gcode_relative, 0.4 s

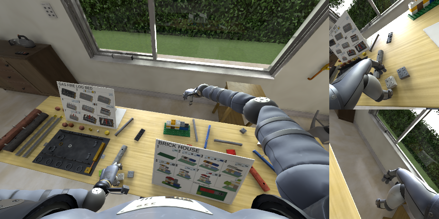R 719 -173 119, 0 1 -100, 94 34 0, 54, tips 15 12 124, 24 81 125, 7 81 125, -10 40 66, -21 39 60. L 236 251 47, 1 0 -100, -99 -14 -1, 55, tips 15 -12 124, 23 -81 125, 6 -81 125, -10 -40 66, -21 -39 59. Base. Head 0 52. Camera 126 0 766, 62 0 -78, 0 -100 0

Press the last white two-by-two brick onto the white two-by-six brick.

T1 G91 G1 X0.0 Y0.0 Z0.0 A0.0 B0.0 C0.0 S54.1
T2 G91 G1 X-0.8 Y0.3 Z-6.7 A0.0 B0.0 C0.0 S54.4
